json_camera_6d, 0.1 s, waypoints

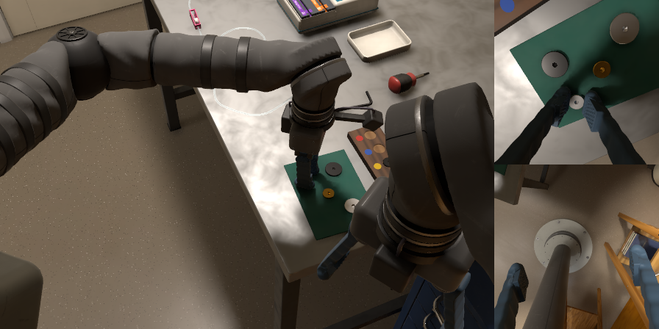R 144 140 602, 3 60 80, 79 47 -38, 124. L 104 16 1019, 3 60 80, -31 77 -56, 16. Camera 847, -3 -60 -80
{"right": {"position": [0.144, 0.140, 0.602], "rotation": [0.607, -0.648, 0.460, 0.794, 0.475, -0.380], "gripper": 0.124}, "left": {"position": [0.104, 0.016, 1.019], "rotation": [0.951, 0.230, -0.209, -0.309, 0.769, -0.560], "gripper": 0.016}}

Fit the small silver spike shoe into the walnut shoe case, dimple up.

{"right": {"position": [0.144, 0.140, 0.603], "rotation": [0.607, -0.648, 0.460, 0.794, 0.475, -0.380], "gripper": 0.124}, "left": {"position": [0.103, 0.007, 1.006], "rotation": [0.948, 0.237, -0.214, -0.318, 0.766, -0.559], "gripper": 0.014}}
